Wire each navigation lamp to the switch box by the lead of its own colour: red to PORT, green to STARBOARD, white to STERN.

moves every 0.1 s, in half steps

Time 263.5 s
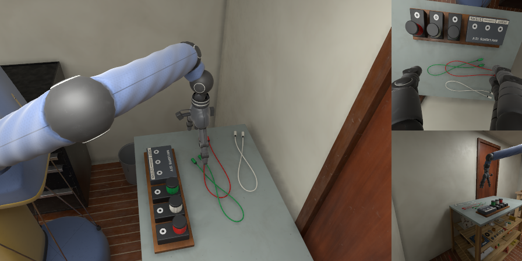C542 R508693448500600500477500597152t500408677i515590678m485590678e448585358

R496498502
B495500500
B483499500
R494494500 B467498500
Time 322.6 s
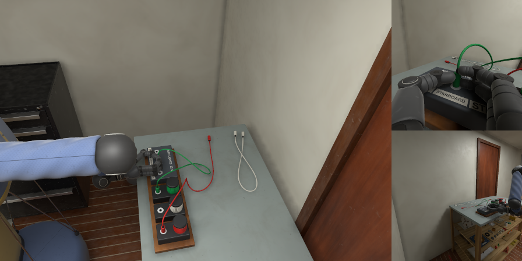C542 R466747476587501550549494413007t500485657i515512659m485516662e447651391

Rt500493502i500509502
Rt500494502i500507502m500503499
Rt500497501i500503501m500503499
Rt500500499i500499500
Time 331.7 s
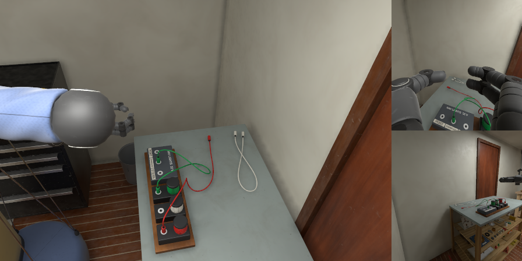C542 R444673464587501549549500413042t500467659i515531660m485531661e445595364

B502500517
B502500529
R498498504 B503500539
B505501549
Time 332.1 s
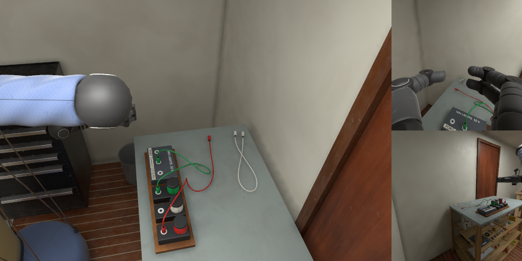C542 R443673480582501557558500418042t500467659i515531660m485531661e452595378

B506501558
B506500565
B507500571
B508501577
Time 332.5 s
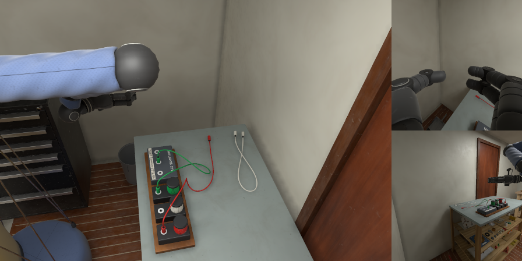C542 R434673513569501573573500431042t500467659i515531660m485531661e463595412

B508501580
B507501581
B508501581
B508501578
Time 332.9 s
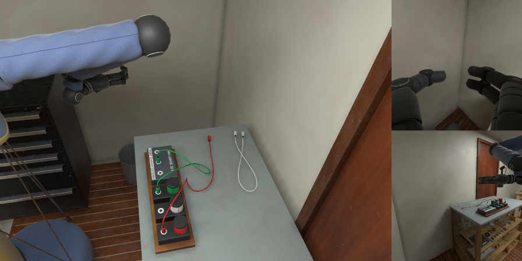C542 R415673550550501587587500450042t500467659i515531660m485531661e467595458

B507501576
B506501570
B506501564
B506501556
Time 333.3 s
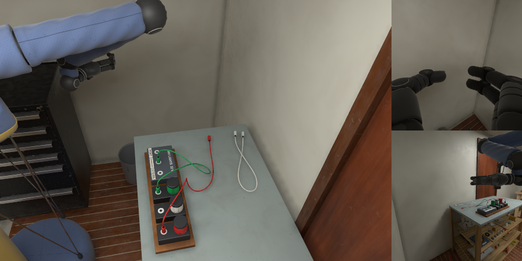C542 R393673576531501595595500469042t500467659i515531660m485531661e462595499

B505500548
B504500538
B502500527
B501500516
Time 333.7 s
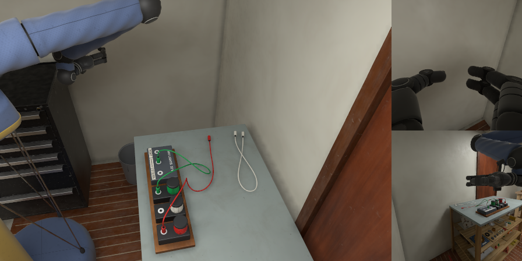C542 R380673588522502598598500478042t500467659i515531660m485531661e455595521

hold
hold
hold
hold
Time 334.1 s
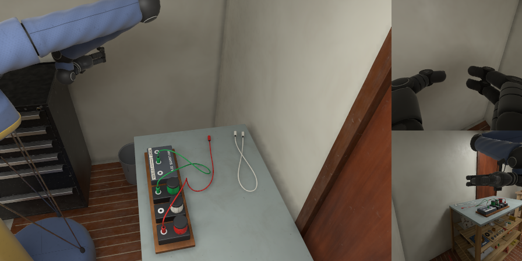C542 R379673588521501598598500479042t500467659i515531660m485531661e454595523

R510502505496504500500
R527508510494508500500
R543518513490510501500
R553528516486514503500
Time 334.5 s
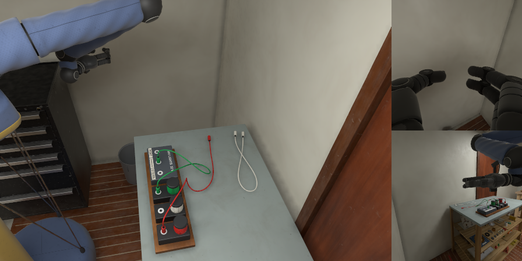C542 R385676590525506597597499475042t500467659i515531660m485531661e456594520

R569538519484518503500
R581546519482522505500
R589548516481524509500e518484471
R593550510479526511500e518480469
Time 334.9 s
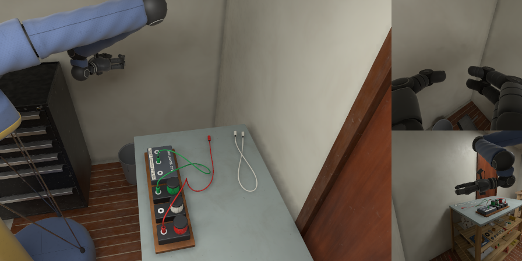C542 R406687595541520589591500458042t500467659i515531660m485531661e461594513

R595552506481526513500e516482475
R594552500483528515500
R594548496483528517500
R595548488483530521500
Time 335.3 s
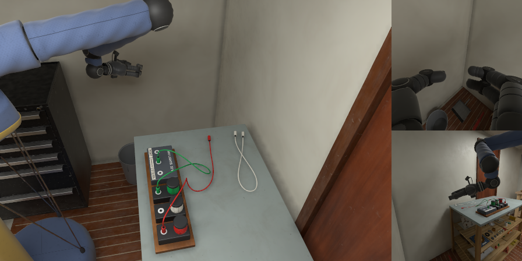C542 R428700594554536576580504441042t500467659i515531660m485531661e467595504

R589544486488530523500
R589546480488532525500e536526435
R591542476490534525500e539540427
R592542468492536527500
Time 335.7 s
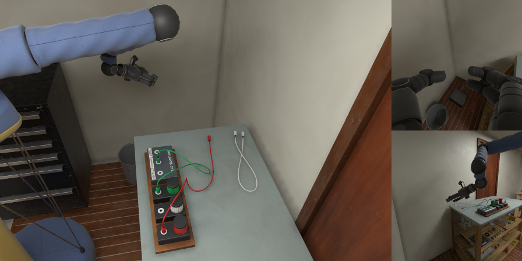C542 R449710590562552558562512423042t500467659i515531660m485531661e473599492

R590536464494538526500
R585540458494540528500
R583536456496540528500e520514445
R585534450496542528500e520510445
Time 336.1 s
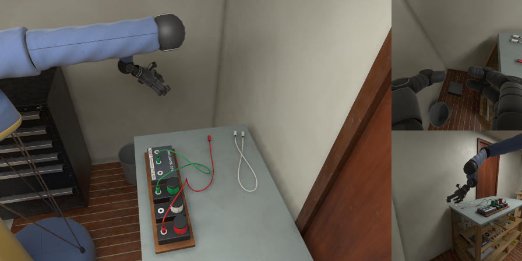C542 R469720580564567538534520408042t500467659i515531660m485531661e478602481

R583530446498542530500e520508439
R580528442500544530500e520510441
R576528437500546530500e516518439
R574518437502548532500e518510437
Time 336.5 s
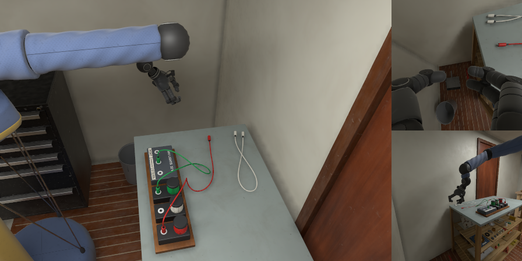C542 R486727568556581518497524403042t500467659i515531660m485531661e481604469

R570522431502548532500e516510437
R567516429504550532500
R565512427504550534500e512498439
R563508428506552534500e510500437
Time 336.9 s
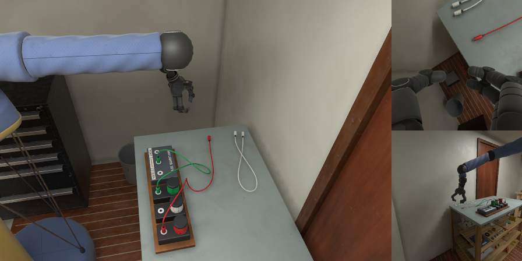C542 R501731552538592504457521412042t500467659i515531660m485531661e484605455

R561504428508554534500e510508433
R559502424508554534500e507512431
R559494426508554534500
R557492430510556531500
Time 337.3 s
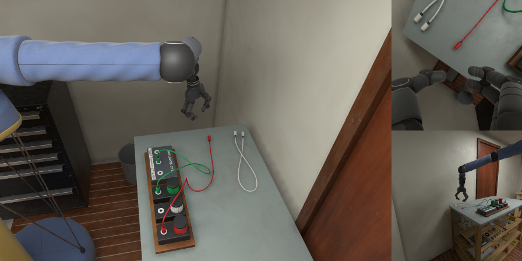C542 R513732537514599499422511438042t500467659i515531660m485531661e485606440

R554492438512562529500
R551498448510566525500
R542526471505560514500
R534554496502550504500e500530526
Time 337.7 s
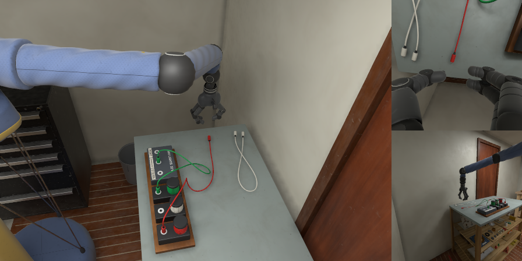C542 R523736528499600503402500479042t500467659i515531660m485531661e485609431

R520566507500530500500e499530538
R512560505e498528534
R504548500500502498500e498524524
R500532496
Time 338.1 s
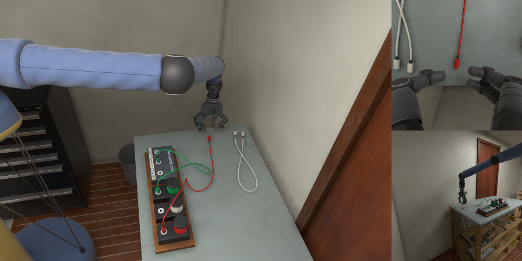C542 R526749529499600502401499489042t500467659i515531660m485531661e485614437

R498512498
R496502498
hold
hold
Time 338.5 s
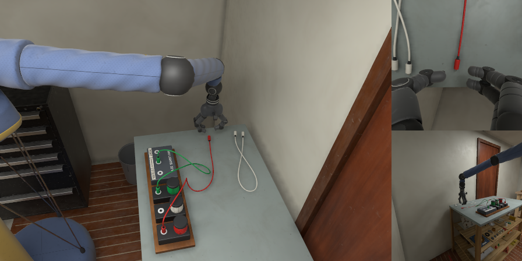C542 R526750529500600502401500489042t500467659i515531660m485531661e485615437

hold
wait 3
R496494500
R496494502
hold
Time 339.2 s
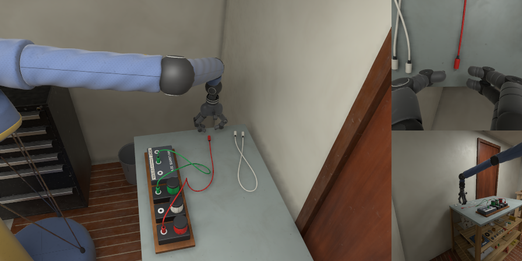C542 R526750529500600502401500488042t500467659i515531660m485531661e485615438

hold
hold
R497506490t500508500i500495500m500494499
R497516484502502500500
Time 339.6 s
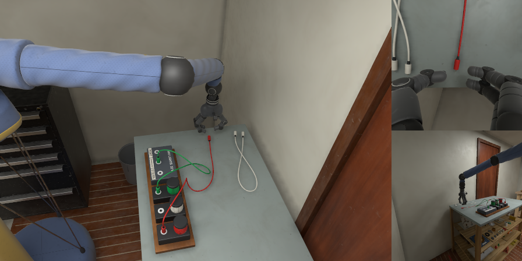C542 R526751528500600502401500489036t500470659i515529660m485529660e485616437

R499528484i500495500
R499536488502502500500i500495500m500496500
R497542492t500499499i500499499m500499499
R498546494t500504497i500495498m500495498
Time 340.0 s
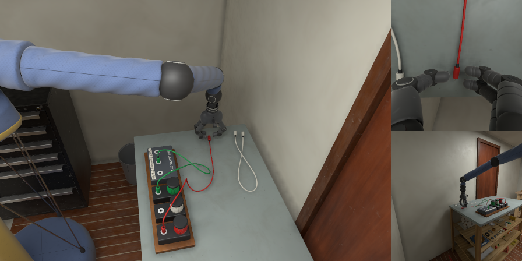C542 R527760526499600503401500490028t500474658i515525660m485525659e485619437

R498538498t500499500i500499500m500499500
R496530496500502498500t500505498i500494499m500495499
R496520498t500498501i500501501m500501501
R496514496t500499501i500501501m500501501
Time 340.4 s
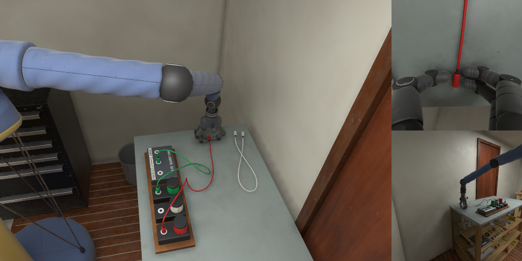C542 R526767526500600503400500491022t500476657i515521658m485522659e484623439

R498504498
Ri500503502
Rt500499502m500502502
Rt500498502i500504503
Rt500503501i500499502m500498501
R498500498t500504501i500497502m500496501
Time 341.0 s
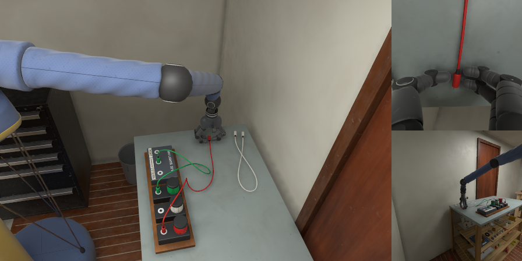C542 R527766526500600503400500491023t500476658i515522659m485522659e484623439

R498498496500498500500
R498500496t500504500i500496501m500495500
Rt500503500i500496501m500495500
Rt500503500i500496500m500495500
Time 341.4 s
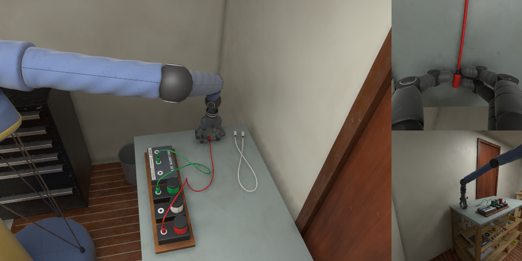C542 R527766525500600503401500490013t500481658i515518659m485517660e484623439

Rt500503500i500496500m500495500
Rt500498500i500496501m500501500
R496502498i500499501
Rt500505498i500497499m500495498
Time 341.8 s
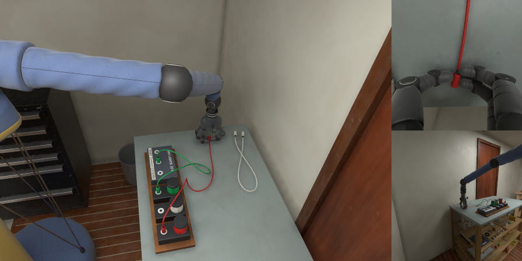C542 R526766525500600503401500490011t500481658i515514659m485516660e484623439

Rt500512494i500493496m500490495
Rt500516491i500489494m500486493
hold
Rm500487494
Rt500514493
hold
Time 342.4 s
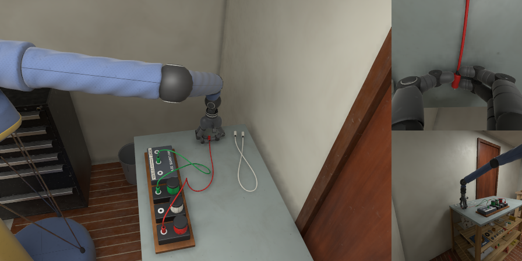C542 R526767525500600503401500490007t500484657i515513658m485514659e484623439

R498498498
R498490498
R498480498
R498464500e502486504
R496452498
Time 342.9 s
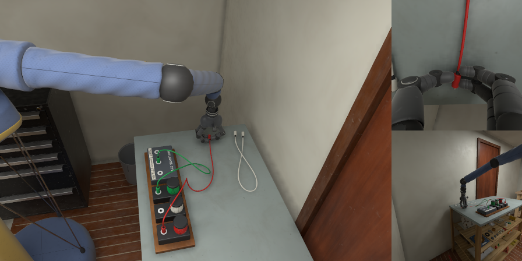C542 R527763525500600503401500490007t500484657i515513658m485514660e484621438

R496452498
R496460498
R498474502
hold
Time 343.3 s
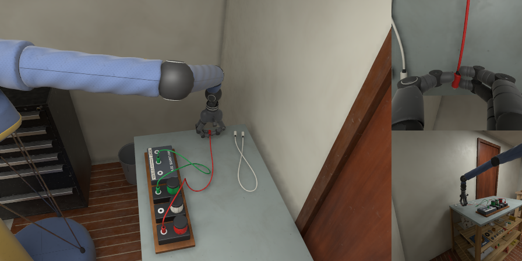C542 R527756525500600503401501490007t500484657i515513658m485514660e485618435

R498496500
hold
hold
R494478498
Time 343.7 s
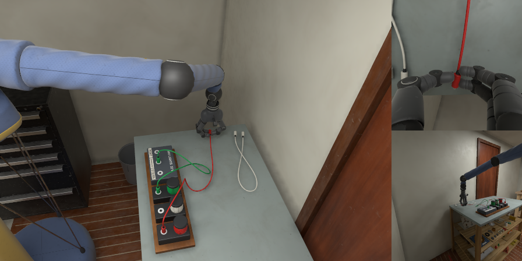C542 R527756525500600503401500490007t500484657i515513658m485514660e485618435

R494456498500502500500
R490436497500508500500
R482426497500516500500
R466426508502536502500
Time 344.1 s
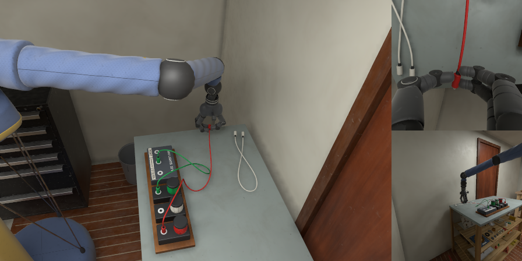C542 R525744525500600504400501496007t500484657i515513658m485514660e485614430

R451436523504552504500e499486486
R433466551509548507500e500498506
R421494575513534509500e499508520
R416512588517524509500
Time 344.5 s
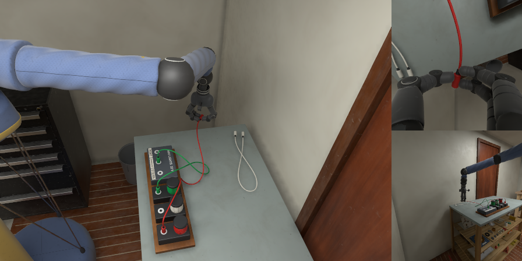C542 R514736532499600509403497525007t500484657i515513658m485514660e485612429

R414514590519518509500
R411518584519514509500
R409516582519512511500
R407516580519510511500e498526526
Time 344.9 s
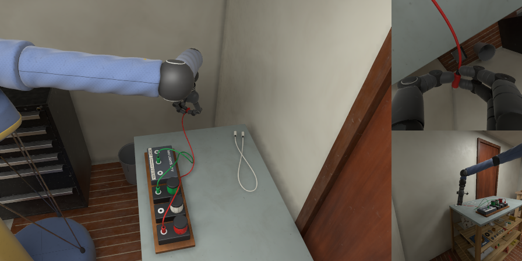C542 R494741554494597522409485538007t500484657i515513658m485514660e485618434

R407514580519510513500e498524528
R405514579519508513500e498526528
R403512577521508515500
R401508575521510515500
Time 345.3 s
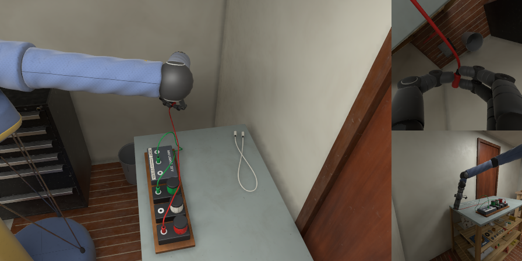C542 R474744571487593535413472541007t500484657i515513658m485514660e484623440

R401504573519510517500
R397500575519510517500e492538529
R395500579519512519500e492534529
R391498578519514519500t500513493i500488495m500495499
